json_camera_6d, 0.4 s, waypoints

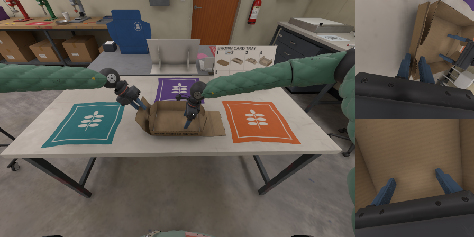R 46 10 793, -27 67 69, 2 -71 70, 90. L -192 -54 735, 53 60 60, 85 -37 -39, 20. Base. Head 0 45. Camera 588, 0 -70 -71
{"right": {"position": [0.046, 0.010, 0.793], "rotation": [-0.964, -0.201, -0.177, 0.020, -0.712, 0.702], "gripper": 0.090}, "left": {"position": [-0.192, -0.054, 0.735], "rotation": [0.013, -0.714, 0.700, 0.845, -0.366, -0.390], "gripper": 0.020}, "base": [0.000, 0.000, 0.000], "head": [-0.001, 0.784]}

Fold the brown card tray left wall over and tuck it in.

{"right": {"position": [0.046, 0.015, 0.797], "rotation": [-0.964, -0.199, -0.177, 0.019, -0.714, 0.700], "gripper": 0.090}, "left": {"position": [-0.184, -0.045, 0.743], "rotation": [0.013, -0.715, 0.699, 0.845, -0.366, -0.390], "gripper": 0.020}, "base": [0.000, 0.000, 0.000], "head": [-0.002, 0.782]}
